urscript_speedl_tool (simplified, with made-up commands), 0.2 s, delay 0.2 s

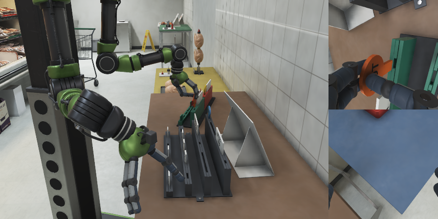R -24 408 537, 42 81 -40, -69 0 -72, 126, tips 0 -75 146, 12 74 147, -12 74 147. L 126 477 1368, 53 83 -19, -78 56 27, 0, tips 0 -11 133, 12 -24 150, -12 -24 150. Base. Camera 622, -1 37 93, 100 2 0

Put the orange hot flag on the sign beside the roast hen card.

right: speedl(in_tool([0.000, 0.000, 0.000, 0.00, 0.00, 0.00]), a=5)
right: rq_move(0)
right: set_thumb([0.000, 0.000, 0.000])
right: set_index([0.000, 0.000, 0.000])
right: set_middle([0.000, 0.000, 0.000])
left: speedl(in_tool([0.004, 0.024, 0.034, -0.01, -0.08, 0.06]), a=5)
left: rq_move(254)
left: set_thumb([0.000, 0.000, 0.000])
left: set_index([0.000, 0.000, 0.000])
left: set_middle([0.000, 0.000, 0.000])
set_base([0.000, 0.000, 0.00])
